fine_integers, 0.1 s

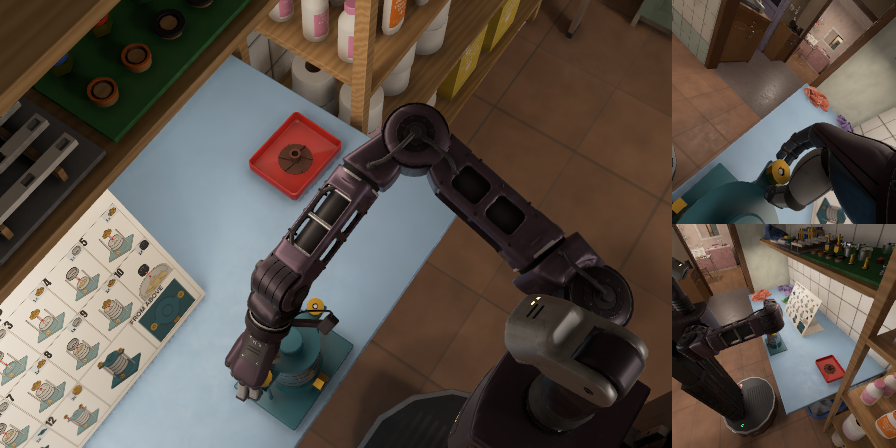R 392 133 170, 0 -1 -100, -11 99 -1, 32, tips 12 17 105, 19 61 105, 5 61 106, -9 34 55, -18 33 49. Base. Camera 160 277 1305, 24 -33 -91, -81 -59 1
39224,13308,16988,-1687,31335,-131,3202,1222,1666,10462,1940,6109,10528,543,6147,10572,-862,3380,5517,-1782,3315,4938,0,0,0

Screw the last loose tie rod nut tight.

39264,13210,16978,-8295,30256,-91,3216,1239,1729,10452,1916,6031,10535,542,6151,10569,-864,3380,5553,-1784,3291,4979,0,-3,1
